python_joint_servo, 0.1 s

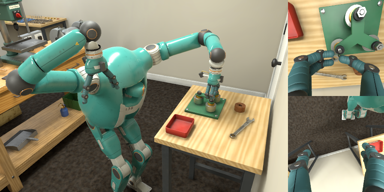R joints 170 103 -95 123 137 -115 -28, 280 -300 1161, 0 0 -100, 0 100 0, 126, tips 0 -75 146, 12 74 147, -12 74 147. L joints 114 80 -78 109 -76 90 150, 480 247 954, -1 1 -100, -9 100 1, 10, tips 0 15 129, 12 -12 131, -12 -12 131. Torso joints 404. Base. Camera 957 -748 1591, -61 62 -50, 73 68 -5
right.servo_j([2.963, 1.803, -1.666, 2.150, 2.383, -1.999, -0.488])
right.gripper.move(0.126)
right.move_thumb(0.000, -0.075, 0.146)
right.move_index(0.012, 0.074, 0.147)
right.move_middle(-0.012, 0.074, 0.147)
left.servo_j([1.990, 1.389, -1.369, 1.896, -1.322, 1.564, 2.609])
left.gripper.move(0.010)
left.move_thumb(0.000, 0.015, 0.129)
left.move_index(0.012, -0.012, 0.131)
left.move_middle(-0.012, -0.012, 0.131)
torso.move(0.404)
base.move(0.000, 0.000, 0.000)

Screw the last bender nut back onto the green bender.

right.servo_j([2.969, 1.800, -1.661, 2.144, 2.387, -2.006, -0.485])
left.servo_j([2.033, 1.432, -1.414, 1.927, -1.300, 1.546, 2.822])
left.gripper.move(0.000)
left.move_thumb(0.000, 0.010, 0.127)
left.move_index(0.012, -0.006, 0.128)
left.move_middle(-0.012, -0.007, 0.128)
torso.move(0.402)
